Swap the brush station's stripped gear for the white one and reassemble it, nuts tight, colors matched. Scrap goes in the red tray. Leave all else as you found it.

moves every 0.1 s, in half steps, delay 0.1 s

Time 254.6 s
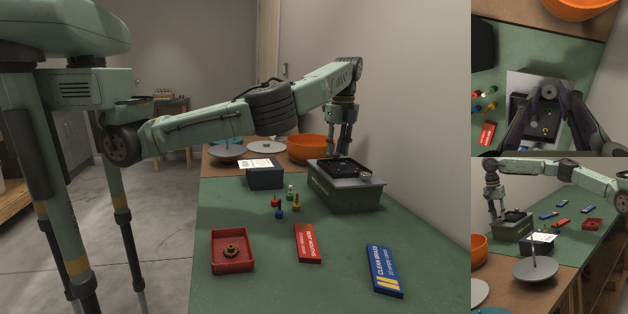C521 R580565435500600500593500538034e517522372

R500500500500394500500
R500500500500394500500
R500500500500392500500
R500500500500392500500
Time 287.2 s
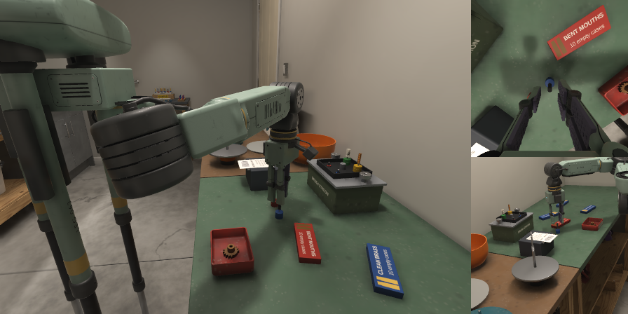C521 R527580389500600500438500422031e473524317

R500548500
R500540500
R500528500
R500514500
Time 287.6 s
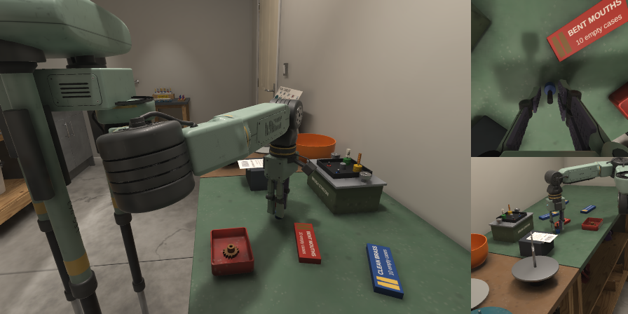C521 R528589389500600500438500422031e474528316

hold
hold
R500500500500500500469
hold
hold
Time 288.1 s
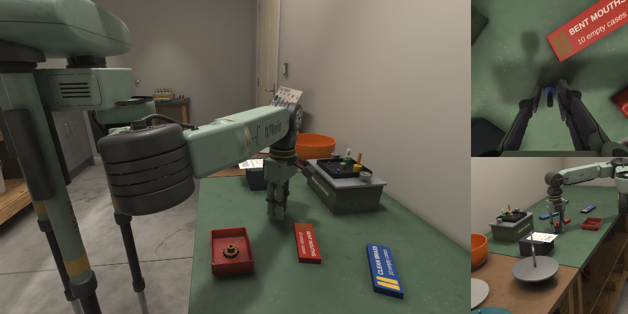C521 R528590389500600500438500422031e474529316

hold
hold
hold
hold
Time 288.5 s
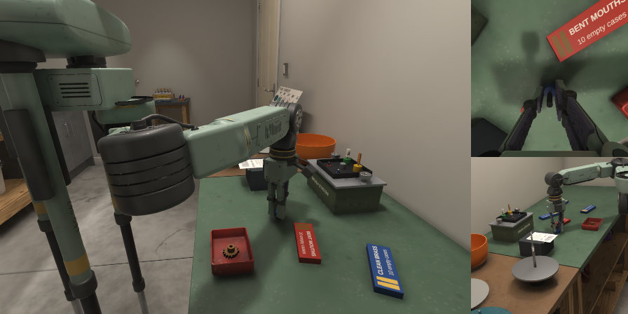C521 R528590389500600500438500422020e474529316

hold
hold
hold
R500474500
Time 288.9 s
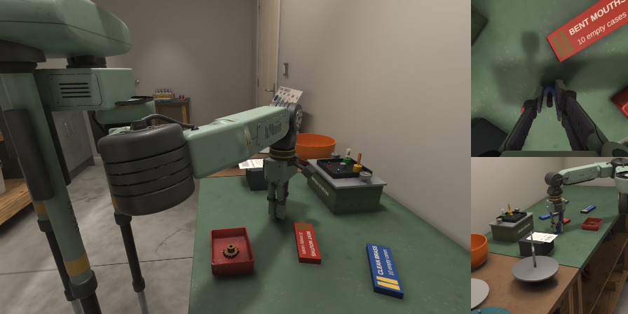C521 R528590389500600500438500422019e474529316

R504448502
R521424508
R540416518
R563422525e553466541
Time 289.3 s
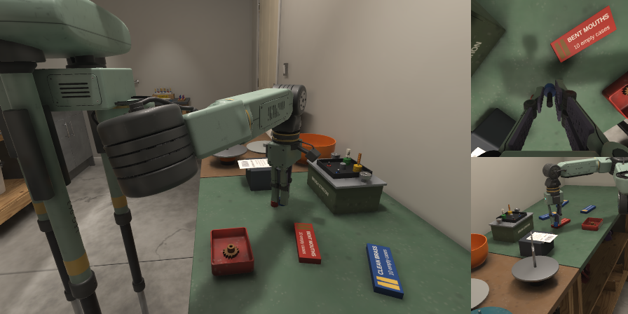C521 R530578390500600500438500422019e475524317

R578432532e564474549
R584440535
R589442537
R590446536
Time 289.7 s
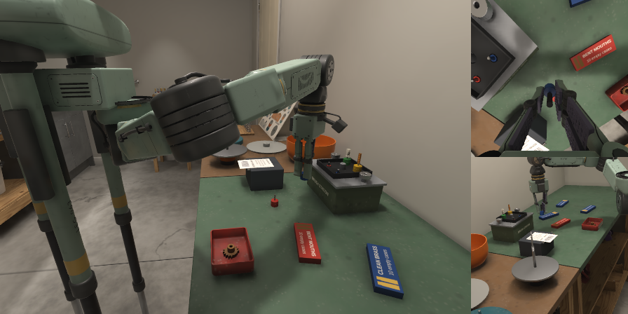C521 R547563397499600500438500422019e487517328

R590452536
R586460533
R578466530
R557482522
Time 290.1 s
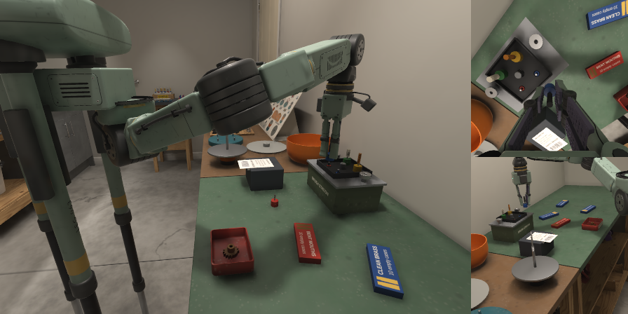C521 R565553404499600500438500422019e499512343

R536500514
R517508504
hold
R500504498
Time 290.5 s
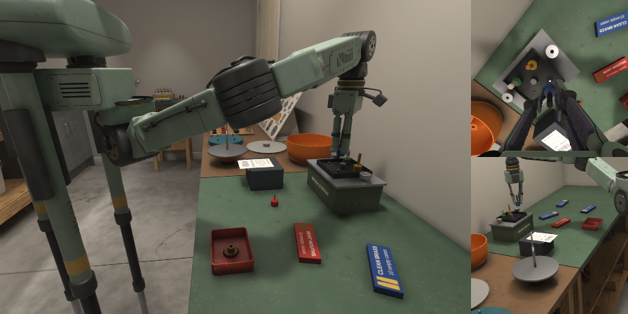C521 R572552407500600500438500422019e505512350

hold
hold
hold
hold
R500520500
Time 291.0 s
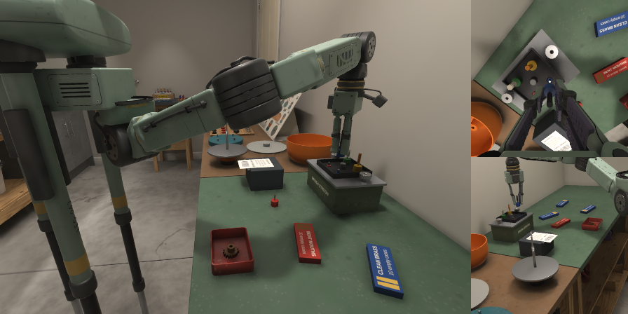C521 R572553407500600500438500422019e504512350

R500540500
R500546500
R500542502
R500534502
